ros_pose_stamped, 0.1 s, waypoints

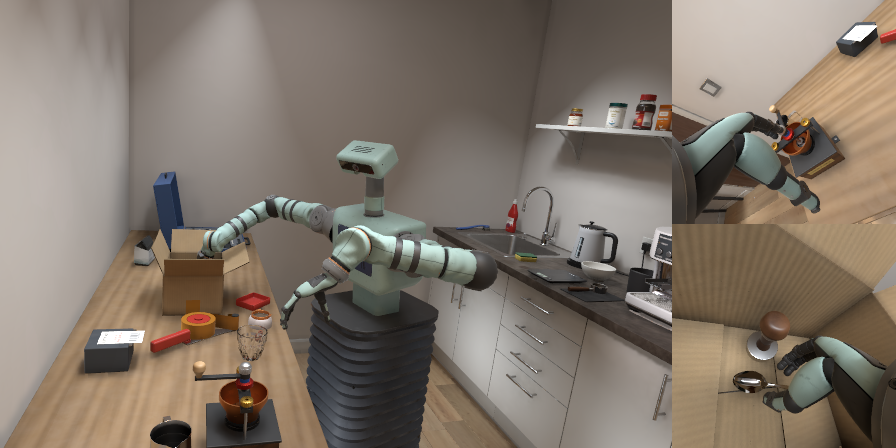R 433 -548 45, 2 24 -97, 48 -85 -20, 34, tips 12 16 104, 18 62 105, 3 64 105. L 490 357 293, 0 0 -100, -98 18 0, 81, tips 13 12 103, 17 -90 104, 4 -91 105. Base. Camera 1032 1189 733, -57 -79 -21, -82 56 9
right_pose: {position: {x: 0.4326, y: -0.5482, z: 0.0449}, orientation: {x: -0.962, y: -0.246, z: -0.040, w: 0.114}}
right_gripper: {position: 0.0343}
right_thumb: {thumb_x: 0.0123, thumb_y: 0.0161, thumb_z: 0.1044}
right_index: {index_x: 0.0176, index_y: 0.0624, index_z: 0.1051}
right_middle: {middle_x: 0.0034, middle_y: 0.0635, middle_z: 0.1051}
left_pose: {position: {x: 0.4901, y: 0.3565, z: 0.2926}, orientation: {x: 0.641, y: -0.768, z: 0.000, w: 0.002}}
left_gripper: {position: 0.0806}
left_thumb: {thumb_x: 0.0129, thumb_y: 0.0119, thumb_z: 0.1028}
left_index: {index_x: 0.0174, index_y: -0.0904, index_z: 0.1037}
left_middle: {middle_x: 0.0037, middle_y: -0.0907, middle_z: 0.1047}
base: {forward: 0.0000, left: 0.0000, turn_left: 0.000}

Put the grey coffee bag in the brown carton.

right_pose: {position: {x: 0.4333, y: -0.5451, z: 0.1528}, orientation: {x: -0.962, y: -0.246, z: -0.040, w: 0.114}}
right_gripper: {position: 0.0341}
right_thumb: {thumb_x: 0.0124, thumb_y: 0.0156, thumb_z: 0.1043}
right_index: {index_x: 0.0184, index_y: 0.0619, index_z: 0.1054}
right_middle: {middle_x: 0.0034, middle_y: 0.0629, middle_z: 0.1053}
left_pose: {position: {x: 0.4893, y: 0.3566, z: 0.2929}, orientation: {x: 0.640, y: -0.769, z: 0.001, w: 0.002}}
left_thumb: {thumb_x: 0.0131, thumb_y: 0.0122, thumb_z: 0.1029}
left_index: {index_x: 0.0175, index_y: -0.0908, index_z: 0.1037}
left_middle: {middle_x: 0.0037, middle_y: -0.0917, middle_z: 0.1047}
base: {forward: 0.0005, left: 0.0004, turn_left: -0.001}
